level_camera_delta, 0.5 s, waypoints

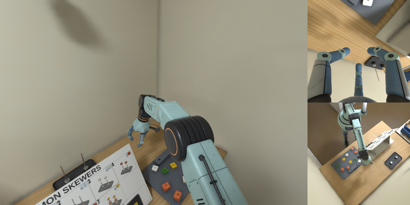R -91 562 608, -24 97 1, -66 -16 -74, 49, tips 0 -33 147, 29 16 147, -28 16 146. Base. Camera 738, 0 47 88, 100 0 0

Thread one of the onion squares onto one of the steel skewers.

R663569416458521481499t500500500i500500500m501501500
